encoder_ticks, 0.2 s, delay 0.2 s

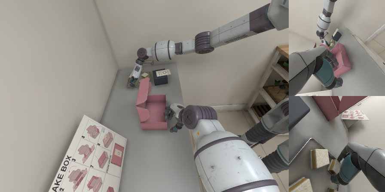R joints 54 35 -29 44 87 -59 -113, 860 -450 831, 50 -9 -86, 16 99 0, 31, tips 21 22 153, 22 92 155, 8 54 92. L joints 62 51 -79 126 37 -47 -1, 536 38 949, 42 4 -91, -23 97 -6, 50, tips 22 -23 153, 30 -93 154, 6 -93 154. Torso joints 561. Base. Camera 515 432 1549, 21 -69 -69, -98 -13 -17
2659,2442,1714,2553,3041,1373,763,31,21,22,153,22,92,155,8,54,92,2749,2624,1149,3479,2472,1511,2035,50,22,-23,153,30,-93,154,6,-93,154,561,0,0,2048

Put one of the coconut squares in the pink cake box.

2658,2449,1714,2571,3037,1369,778,26,21,26,153,22,89,154,8,54,87,2749,2624,1149,3479,2471,1511,2035,50,22,-23,153,30,-93,154,6,-93,154,561,0,0,2048
